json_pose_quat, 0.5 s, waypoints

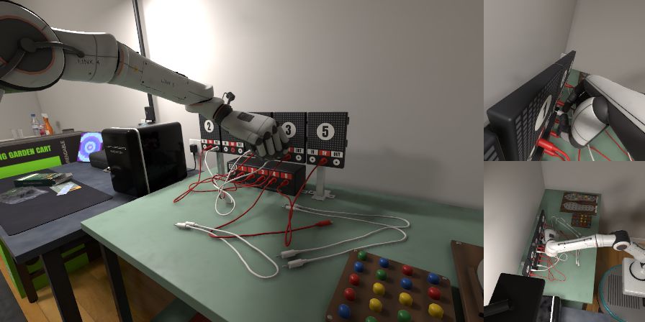R 829 -74 898, 39 -19 -90, -1 -98 20, 0, tips 24 53 155, 26 78 157, 9 64 90, -14 61 81, -31 59 73. Base. Camera 224 -402 1097, 77 58 -28, 59 -81 -6
{"arm": {"position": [0.829, -0.074, 0.898], "rotation": [0.099, 0.975, 0.016, 0.200], "gripper": 0.000, "thumb": [0.024, 0.053, 0.155], "index": [0.026, 0.078, 0.157], "middle": [0.009, 0.064, 0.090], "ring": [-0.014, 0.061, 0.081], "little": [-0.031, 0.059, 0.073]}, "base": [0.000, 0.000, 0.000]}

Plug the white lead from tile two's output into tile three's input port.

{"arm": {"position": [0.831, -0.074, 0.899], "rotation": [0.100, 0.974, 0.016, 0.200], "thumb": [0.026, 0.066, 0.149], "index": [0.028, 0.066, 0.150], "middle": [0.009, 0.064, 0.089], "ring": [-0.015, 0.061, 0.079], "little": [-0.030, 0.060, 0.072]}}
